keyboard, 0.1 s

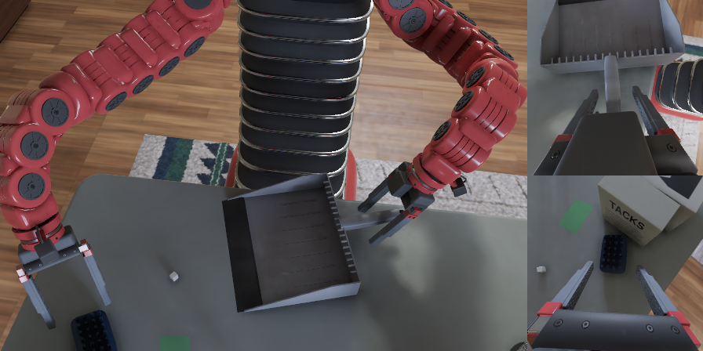R -306 793 344, 22 87 -44, -89 0 -45, 80. L 202 820 528, -50 86 -9, -17 0 99, 64. Camera 850, 0 79 62, 100 0 0

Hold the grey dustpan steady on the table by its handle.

L> s1 x40
